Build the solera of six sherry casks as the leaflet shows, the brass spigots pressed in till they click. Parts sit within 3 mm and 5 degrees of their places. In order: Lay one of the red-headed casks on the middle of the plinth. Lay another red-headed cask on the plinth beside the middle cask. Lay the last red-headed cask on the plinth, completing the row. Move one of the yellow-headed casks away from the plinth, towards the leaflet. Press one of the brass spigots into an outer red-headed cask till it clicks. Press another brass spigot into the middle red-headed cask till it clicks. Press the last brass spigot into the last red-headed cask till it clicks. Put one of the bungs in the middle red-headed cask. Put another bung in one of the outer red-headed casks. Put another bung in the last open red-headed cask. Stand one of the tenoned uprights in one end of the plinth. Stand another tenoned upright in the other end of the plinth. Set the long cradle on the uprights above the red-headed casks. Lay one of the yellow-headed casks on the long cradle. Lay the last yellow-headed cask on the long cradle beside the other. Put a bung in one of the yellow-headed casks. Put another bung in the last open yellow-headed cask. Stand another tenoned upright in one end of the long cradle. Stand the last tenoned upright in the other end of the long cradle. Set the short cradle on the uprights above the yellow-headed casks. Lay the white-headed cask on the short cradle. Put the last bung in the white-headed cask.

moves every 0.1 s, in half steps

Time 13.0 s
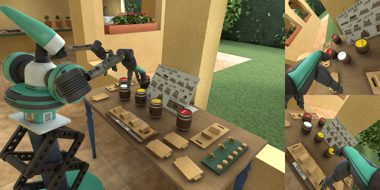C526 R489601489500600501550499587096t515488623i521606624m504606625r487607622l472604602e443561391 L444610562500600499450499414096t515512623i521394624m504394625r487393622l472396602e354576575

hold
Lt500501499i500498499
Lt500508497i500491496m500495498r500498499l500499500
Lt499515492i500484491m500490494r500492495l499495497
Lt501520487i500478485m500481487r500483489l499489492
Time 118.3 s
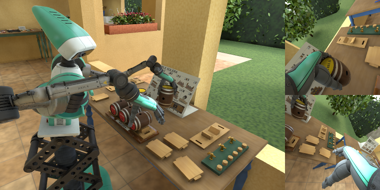C526 R504601400501600500594499535096t515488623i521606624m504606625r487607622l472604602e405561354 L541624512499600493401498489089t515505625i521402626m504402626r487405622l473407608e451615549

L547518466508462494500
L542536467509464492500e521486451
L537558469508468491500e517488462
L530570474508472491500e509490474
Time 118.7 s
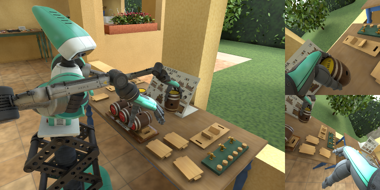C526 R504601400501600500594499535096t515488623i521606624m504606625r487607622l472604602e405561354 L550632505504600499407504463089t515505625i521402626m504402626r487405622l473407608e455611539

L523572483505482493500e505492488
L513562491503490495500e502494499
L504546499e500496506
L500530500t501452497i498515502r501505501e498498507
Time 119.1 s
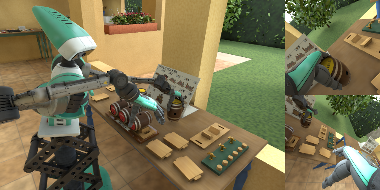C526 R504601400501600500594499535096t515488623i521606624m504606625r487607622l472604602e405561354 L553645502508600502411508455088t515505625i521402626m504402626r487405622l473407608e456610537

L498514501e501494507
L499504498e500494506
L499498498e501494504
Le500498503
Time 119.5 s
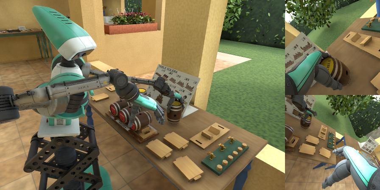C526 R504601400501600500594499535096t515488623i521606624m504606625r487607622l472604602e405561354 L553647502508600502411508455088t515505625i521402626m504401626r487405622l473407608e456609538

L498498501
hold
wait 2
L500502500
L500504500
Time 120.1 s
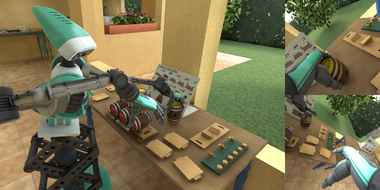C526 R504601400501600500594499535096t515488623i521606624m504606625r487607622l472604602e405561354 L553647502508600502411508455088t515504625i521402626m504401626r487405622l473407608e456609539

L497510500
L497514500501500502500
L497518500
L499516498e502494499
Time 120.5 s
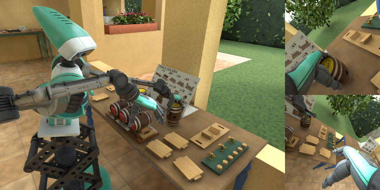C526 R504601400501600500594499535096t515488623i521606624m504606625r487607622l472604602e405561354 L553651502507600503411507455088t515504625i521402626m504401626r487405622l473407608e456610538

L499516498e503490500
L500512500503500500500e503492500
L497512500e502500499
L500506500e500502500
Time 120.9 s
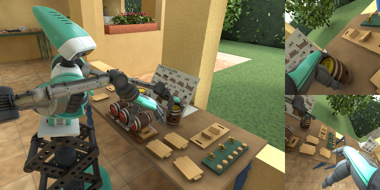C526 R504601400501600500594499535096t515488623i521606624m504606625r487607622l472604602e405561354 L553655502507600504411508455088t516504625i521402626m504401626r487405622l473407608e456609538

L500500500
L497500500
hold
L500500500
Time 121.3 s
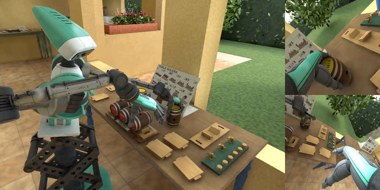C526 R504601400501600500594499535096t515488623i521606624m504606625r487607622l472604602e405561354 L553655502507600504411508455088t516504625i521401626m504401626r487405622l473407608e456609538

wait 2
L500502500t499464500i499511502m501517500r501504500
Lt500488502i500504501m500506501r500501500
Lt500501500i500499500m500499500r500499500
Lt500501500i500499500m500499500r500499500l500499499
Lt500501500i500499500m500498500r500498500l500498499
Lt500501500i500499500m500498500r500497500l500497499
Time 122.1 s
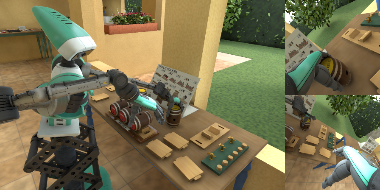C526 R504601400501600500594499535096t515488623i521606624m504606625r487607622l472604602e405561354 L553655502507600504411508455095t515509624i521398625m504399626r487403622l473406607e456609538

Lt500503499i500496499m500494500r500493500l500494498
Lt500506497i500493497m500492498r500489498l500492496
Lt500506497i500493497
Li500494497r501494498l500495497
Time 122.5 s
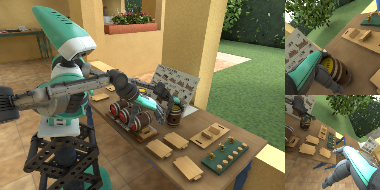C526 R504601400501600500594499535096t515488623i521606624m504606625r487607622l472604602e405561354 L553655502507600504411508455096t516514622i521392623m504392625r487393621l473399604e456609538

Lt500502499i500498499l500496498
Li500501501l499496498
L498498501t500499501
Li500502501l499496498
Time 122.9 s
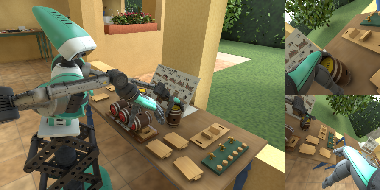C526 R504601400501600500594499535096t515488623i521606624m504606625r487607622l472604602e405561354 L553655502507600504411508455096t515516621i521390622m504391624r488391620l472395602e456609538

L500498500
Ll500498498
Ll500499499
L497496500
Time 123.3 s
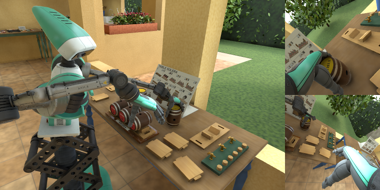C526 R504601400501600500594499535096t515488623i521606624m504606625r487607622l472604602e405561354 L553655502507600504411508455096t515515622i521391623m504391624r488391620l473395602e456609538

L497492500
L496484498l499498499
L495474497
L490462495
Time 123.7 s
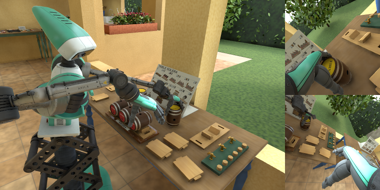C526 R504601400501600500594499535096t515488623i521606624m504606625r487607622l472604602e405561354 L552651502507600504411508455096t515515622i521391623m504391624r488391620l472394601e456609539

L488454495l499497498
L488452495
L488456495
L490466495l500499499
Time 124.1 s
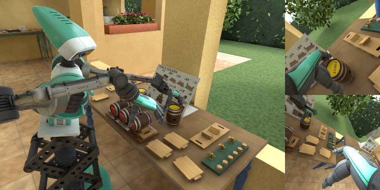C526 R504601400501600500594499535096t515488623i521606624m504606625r487607622l472604602e405561354 L549642501507600504411508455096t515515622i521391623m504391624r488391620l472393601e457606541

L495474497
L499486498
L499494498l500498499
Ll500498499
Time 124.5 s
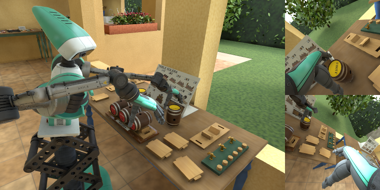C526 R504601400501600500594499535096t515488623i521606624m504606625r487607622l472604602e405561354 L549639500507600504411508455096t515515622i521391623m504391624r488391620l472395602e457605541

hold
Ll499498499
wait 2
Rr500499500
Ri501500500m501500500r500480501l501492504
Ri502500500m502500500r501448487l503463506
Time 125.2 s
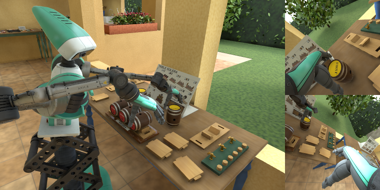C526 R504601400501600500594499535096t515488623i521606624m504606625r487602622l472603603e405561354 L549639500507600504411508455096t515515622i521391623m504391624r488391620l471392600e457605541

Rr502437457l507439486
Ri502500500r502457447l507445457
Rr502485460l505472453
Rr501498486l501496471
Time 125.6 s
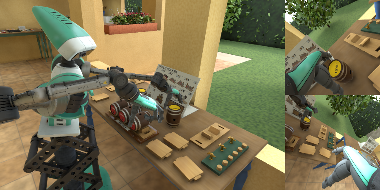C526 R504601400501600500594499535096t515488623i524605624m506606625r490540572l480538570e405561354 L549639500507600504411508455096t515515622i521391623m504391624r488391620l471392600e457605541

Rr500500498l500500493
R501500502r500500498l500500498
R512508505r500500498l500500498e522508489
R529516512498500501500r500500498e547514481
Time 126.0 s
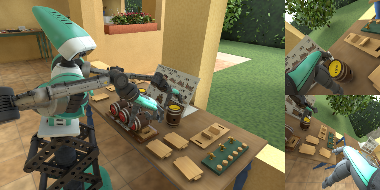C526 R505601400501600500594499535096t515488623i524605624m506606625r490540568l479539561e407562353 L549639500507600504411508455096t515515622i521391623m504391624r488391620l471392600e457605541

R552530521500498503500r500500498e575508481
R571544529
R587550531
R592554532499500498500t500503501i500494501m500497500
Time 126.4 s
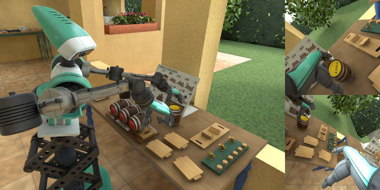C526 R518609405499600500593501536096t515488623i524605624m506606625r490540567l479539560e425563350 L549639500507600504411508455096t515515622i521391623m504391624r488391620l471392600e457605541

R594556530t500508501i500489501m500492500
R594556530496500498500t500512501i500486501m500488500
R594556530493498495500t500511501i500488500m500488500
R594556533492496494500t500511500i500489500m500488500
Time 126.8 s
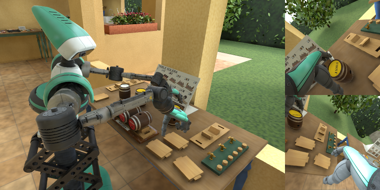C526 R538621411499600498593502537079t515499624i524591626m506595625r490540566l479539560e449576350 L549639500507600504411508455096t515515622i521391623m504391624r488391620l471392600e457605541

R594556533491496492500t500512500i500489500m500488500
R594554533488496492500t500511500i500489500m500488500
R592554532488494492500t500511500i500489500m500488500e580600563
R594556533488494492500t500510500i500489500m500488500
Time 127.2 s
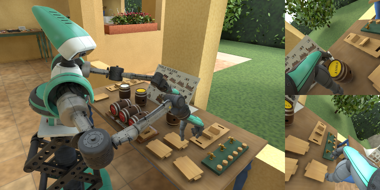C526 R557632418503600491592501540052t515512625i524577626m506580625r490540566l479539560e469601360 L549639500507600504411508455096t515515622i521391623m504391624r488391620l471392600e457605541

R594554533488494492500t500510500i500494500m500489500
R594554533488494492500t500509500i500496500m500495500
R592554532488494492500t500503500i500498500m500497500
R586554530489496491500t500503500
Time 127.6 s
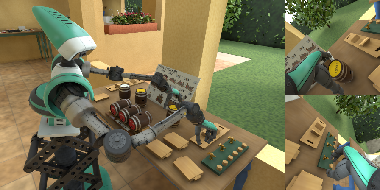C526 R577644424507598484590501543033t515522625i524570626m506571625r490540566l479539560e482611377 L549639500507600504411508455096t515515622i521391623m504391624r488391620l471392600e457605541

R570552524491496492500t500504499i500497499m500496499r500500499l500500499
R553550516492496494500t500502500i500500499m500499500l500501500
R531542508
R513530502i500501500
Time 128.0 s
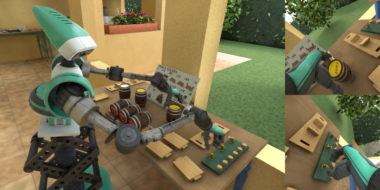C526 R589654428510597479589501545029t515525624i524569625m506569625r490540566l479539560e487615389 L549639500507600504411508455096t515515622i521391623m504391624r488391620l471392600e457605541

R504516499
R502506499i500500501l500499500
hold
hold
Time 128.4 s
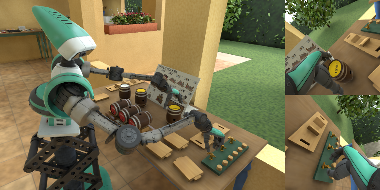C526 R589657428511597479589500545030t515524625i524569626m506569625r490540566l478539560e487616389 L549639500507600504411508455096t515515622i521391623m504391624r488391620l471392600e457605541

hold
Rr500500501
hold
R499498498
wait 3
R499504498
R500510497502500499500
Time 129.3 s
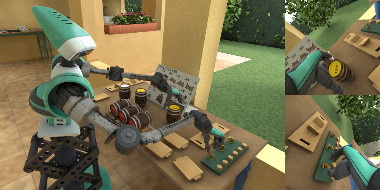C526 R589657428511597479589500545030t515524625i524569626m506569625r490540566l478539560e487616389 L549639500507600504411508455096t515515622i521391623m504391624r488391620l471392600e457605541

R502520493
R502528493
R500532494
R502530496
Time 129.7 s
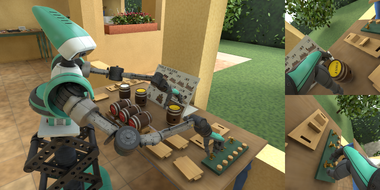C526 R590662427511597480589499545030t515524625i524569626m506569625r490540566l478539560e486617389 L549639500507600504411508455096t515515622i521391623m504391624r488391620l471392600e457605541

R500524497500500497500
R500518497
R502510499
R500506500
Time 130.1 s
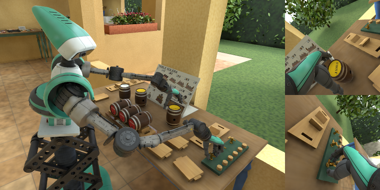C526 R590666426512597480589498545030t515524625i524569626m506569625r490540566l478539560e486619389 L549639500507600504411508455096t515515622i521391623m504391624r488391620l471392600e457605541

hold
hold
R500498500
Rt500506500i500494500m500495500
hold
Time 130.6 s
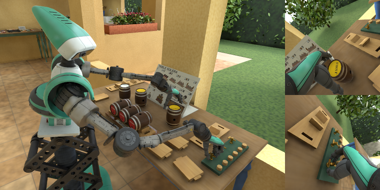C526 R590667426513597480589498545025t515527625i524567626m506567625r490540566l478539560e486619389 L549639500507600504411508455096t515515622i521391623m504391624r488391620l471392600e457605541

Rt500506500i500494500m500495500
Rt500505500i500494500m500495500
Rt500505500i500494500m500495500
Rt500505500i500493500m500495500
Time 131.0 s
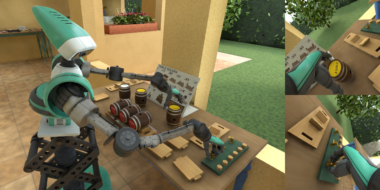C526 R590667426513597480589498545012t515533625i524559626m506561625r490540566l478539560e486619389 L549639500507600504411508455096t515515622i521391623m504391624r488391620l471392600e457605541

Rt500505500i500493500m500495500
Rt500506500i500493500m500495500
Rt500500499i499498499m500495500
Rt500500499m500494500
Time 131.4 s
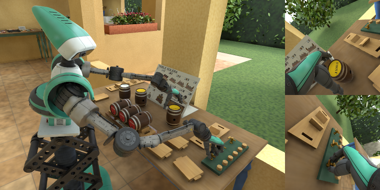C526 R590666426513597480589498545007t515534625i524555626m506556626r490540566l478539560e486619389 L549639500507600504411508455096t515515622i521391623m504391624r488391620l471392600e457605541

Rt501508498i499494498m500498499r500500499
Rt501514496i499492498m500499498r500500497l501501498
hold
Rt501512497m500497498r500500497l501501497
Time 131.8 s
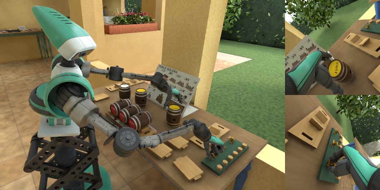C526 R590667426512597480589498545004t514536625i525555626m506556626r490540564l479540558e486619389 L549639500507600504411508455096t515515622i521391623m504391624r488391620l471392600e457605541

Rt502511497r500500497
Rm500495498r500500497l501500498
Rt503511497r500500497l500500498
Rr500500497l500500498
Rt503512496i498492497l500500498
